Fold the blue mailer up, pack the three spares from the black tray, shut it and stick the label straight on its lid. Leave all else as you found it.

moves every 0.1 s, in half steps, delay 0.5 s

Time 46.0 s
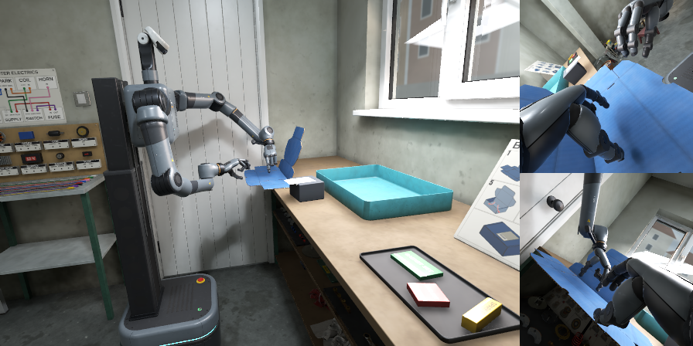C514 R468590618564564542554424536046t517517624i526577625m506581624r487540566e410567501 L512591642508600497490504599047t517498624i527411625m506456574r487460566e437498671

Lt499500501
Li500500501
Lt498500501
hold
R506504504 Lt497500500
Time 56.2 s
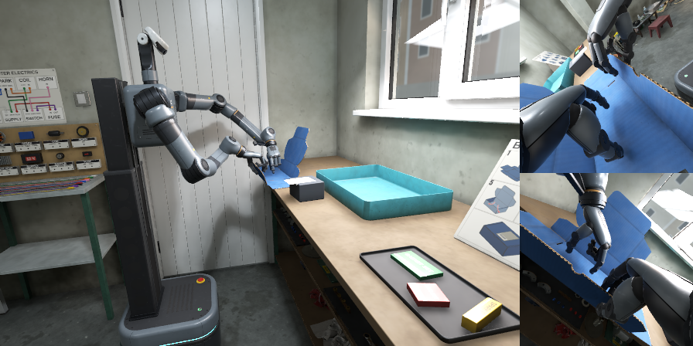C514 R493587616527596507593472525018t516529624i525563625m506565625r487540567e432561520 L515591643508600498480504598049t517498624i528410625m506456575r487460567e436497671

Rt500505500m500495500
Rt501500500i500499500m500494500
R496500501500502500500t501508498i500496499m500497499 L498502505500502500500
R493502505500504500500t503522491i499488495m500492495r500500498 L496506512500504500500
R488502508500506500500t505536482i498481491m500486490r500500497 L493504511500506500500
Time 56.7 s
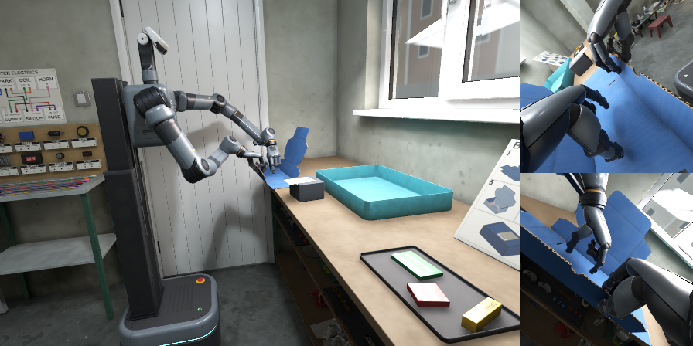C514 R493587616527596507593472525004t516535624i524554625m506558625r487540567e432561520 L515591643508600498480504598049t517498624i528410625m506456575r487460567e436497671

R485500512500506500500t506538479i498479489m500484489 L492502507500506500500
R485498512500506500500i498478489m500484490r500500497 L489500506500506500500
R486498509500506500500r500500497 L491500505501506502500
R488500508500506500500 L493500505500506500500
R489502506r500500497 L495500504500504500500
